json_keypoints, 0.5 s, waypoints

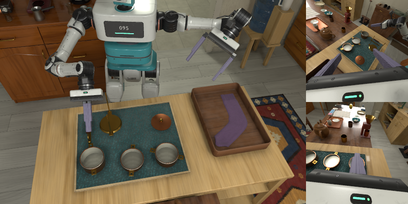R 683 -93 229, 80 12 -59, 15 -99 0, 0. L 450 373 381, 51 -58 -64, -54 -79 29, 128. Base. Camera 1241 199 1086, -64 -3 -77, -5 100 0
{"right": {"points": [587.4, -107.3, 300.0, 681.8, -83.3, 229.1, 684.7, -103.0, 229.1]}, "left": {"points": [388.6, 442.6, 457.8, 410.1, 314.5, 403.0, 489.4, 431.8, 359.8]}, "base": [0.0, 0.0, 0.000]}

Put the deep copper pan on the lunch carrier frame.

{"right": {"points": [607.8, -161.0, 249.2, 673.0, -80.9, 174.3, 711.9, -158.5, 175.4]}, "left": {"points": [388.7, 442.1, 458.0, 410.2, 314.0, 403.1, 489.5, 431.2, 360.0]}}
